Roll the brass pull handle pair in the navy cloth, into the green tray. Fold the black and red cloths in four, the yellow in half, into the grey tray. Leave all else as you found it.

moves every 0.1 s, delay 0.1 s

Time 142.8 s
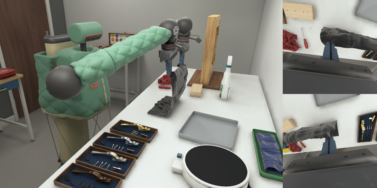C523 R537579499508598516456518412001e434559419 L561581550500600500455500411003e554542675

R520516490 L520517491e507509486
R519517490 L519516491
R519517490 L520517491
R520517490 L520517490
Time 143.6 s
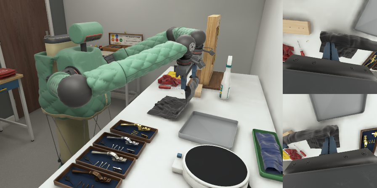C523 R553593490508598516456518412001e442567421 L577595542500600500455500411003e559550667

R519516490 L520516490e507511482
R520516490 L520516490e507511481
R520515490 L520515490
R519515490 L520515491
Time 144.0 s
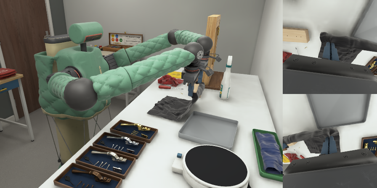C523 R563602486508598516456518412001e447570423 L587603537500600500455500411003e561553661

R516512491 L516513492
R511508494 L511508495
R505503497 L505503498
hold
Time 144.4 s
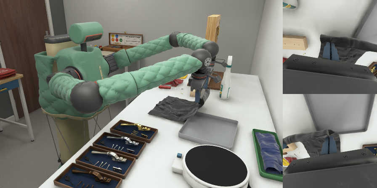C523 R568606483508598516456518412001e449573424 L593608535500600500455500411003e562556658

hold
L499498501
hold
hold
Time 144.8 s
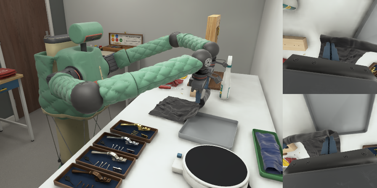C523 R568606483508598516456518412001e449573424 L593608534500600500455500411003e562556658

R496497502 L497497502
R492494504 L493494504
R487491507 L488490507
R483489509499499500500 L483488508e498496502
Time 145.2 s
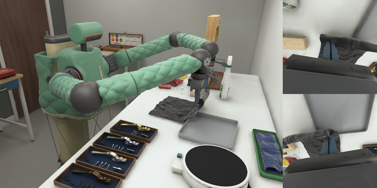C523 R566605484508598516456518412001e448572423 L590606536500600500455500411003e562555660

R480489510e496496499 L481488509e498496503
R479490509500500501500 L481489509e499498504
R479491510 L481492510e500500505
R479493511 L481493510e499500505
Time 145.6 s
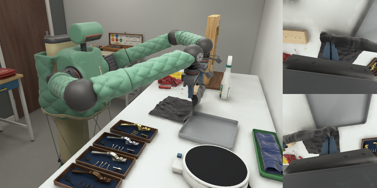C523 R557601489508599515456517412001e443569421 L582602540501600500455500411003e560552664

R479494511 L480494510e499500505
R478495510 L479494511e499500505
R478496510 L480496510
R479500511 L481500510
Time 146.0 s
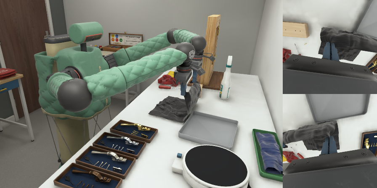C523 R549600492508599515456517412001e439569419 L575601543501600500455500411003e559551669

R480504510 L482504509
R481509510 L482508509
R481511509 L483510509
R481512509 L483512509e502507504
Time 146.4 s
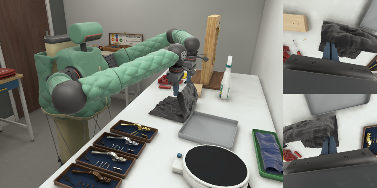C523 R540604496508599515456517412001e435571417 L567605547501600500455500411003e558552673

R482512509 L484512509e501505503
R482513509 L484512508e502506503
R483513509 L484512508e502507502
R483513508e496506497 L485512508
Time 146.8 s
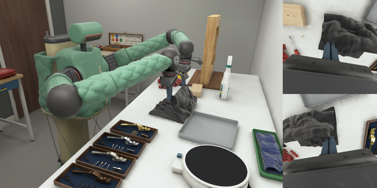C523 R533610500507599515456517412001e431573415 L560611550501600500455500411003e558553676

R483514508e496507497 L485513508
R484513508e496506497 L485513507
R484515508 L485515507
R484515508 L485515508
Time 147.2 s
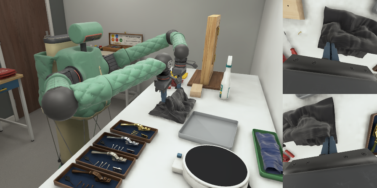C523 R527616503508599515456517412001e428575413 L555617553501600500455500411003e558555679

R484515508 L486515508
R484515508 L486514507
R484516508 L486515507
R485515507 L486515507
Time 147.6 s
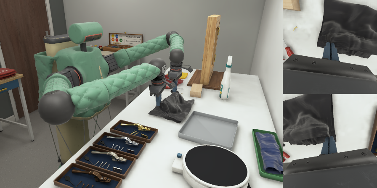C523 R521623506508599515456517412001e426578411 L550623555501600500455500411003e559558681

R485515507 L486515507
R485515507 L486515507e502506500
R485516508 L485515508
R484516508 L485515508
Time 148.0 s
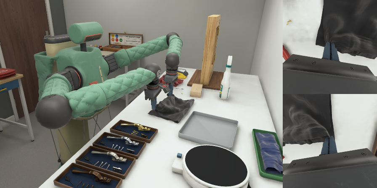C523 R515630509508599515456517412001e424581410 L543630558501600500455500411003e559560682

R487513507e498505498 L488512507
R490509505 L491508505
R494504503 L494504503
hold
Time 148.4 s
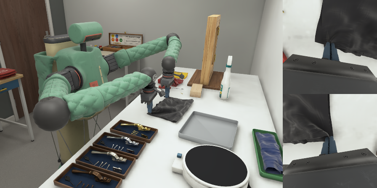C523 R512634510507599515456517412001e422582409 L540634560501600500455500411003e559562683

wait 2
L499499501
hold
R499498501499497500500
R498499501499494500500 L499499501
R498499501499490500500
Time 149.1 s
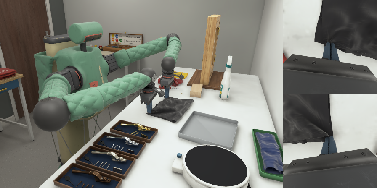C523 R511634510507599515460516410001e423582410 L540634560500600500455500411003e559562683

R497499501499487500500 L499500502500500501500
R497499502499485500500 L498500502
R496500502499485500500
R496500502498485500500 L498499501
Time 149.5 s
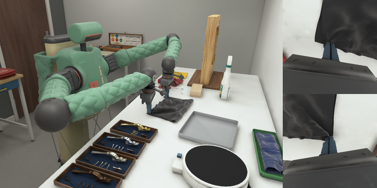C523 R511634511504599515476516404001e424584410 L540634560500600500455500411003e559562684

R496500501498484500500e506501502 L498499501
R497499501498484500500 L498500501
R497499501499485500500 L498500501
R497499502499485500500 L498499501
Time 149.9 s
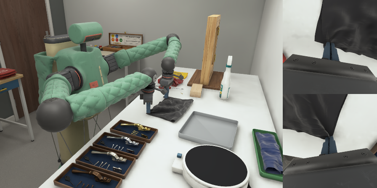C523 R509635511501599513501513401001e425584410 L539635561500600500455500411003e559563684

R497500501499485500500 L498499502
R497500501498484500500 L498500502
R496500501498484500500
R497499501499487500500e505499502 L498500501
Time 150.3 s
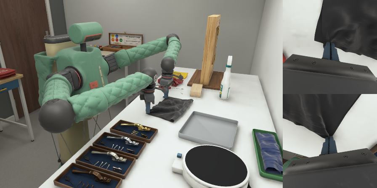C523 R508635511498599511523511403001e427585411 L539635561500600500455500411003e559563684

R498499501499490500500
hold
R498499501500498500500
hold
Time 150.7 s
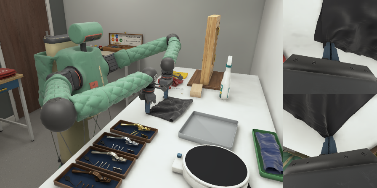C523 R508635511497599510531510406001e427584411 L539635561500600500455500411003e559563684

hold
R499499500500500500510 L499498501500500500507
R499499501500500500507
L499499500
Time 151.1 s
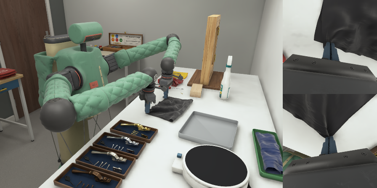C523 R508635511497599510531511406009e427584411 L539635561499600500455500411009e559563684

L499499500
R500499500500500500505 L499499500500500500509
hold
hold
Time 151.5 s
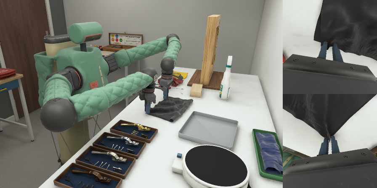C523 R508635511497599510532511406015e427584411 L539635561499600500455500411018e559563684

hold
R499498501500500500508 L499499501500500500510
hold
hold
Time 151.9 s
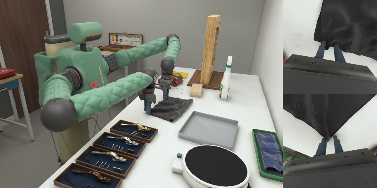C523 R508635511497599510532511406023e427584411 L539635561499600500455500411028e559563684

R499499500
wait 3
R498491501499502499500 L499491501
R496483500498504499505 L498483501500500499504
R496476499498506500500 L496476502e497489499
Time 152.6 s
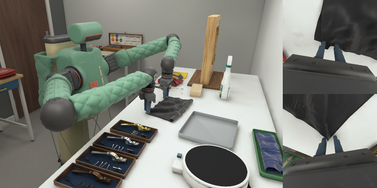C523 R507631511498600509528509404025e427582411 L538631561500600500455500411031e559562685

R496473498498509500508 L496473502500500499507
R500473496498511500500 L496475501499500499500
R503477494498512501503 L496479501499500499503
R508479491498513502500 L496481500499500498500
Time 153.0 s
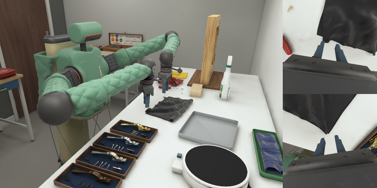C523 R508621509498600506513507401034e426577412 L537622562501600499455500411038e557557686

R511480489497514502504 L495482499499500498500
R515481487497515502500e507488505 L494484498499500497500
R519483485497515502503e509489506 L494486498499500497505
R523486483497516502500e511492506 L494488497498500497500
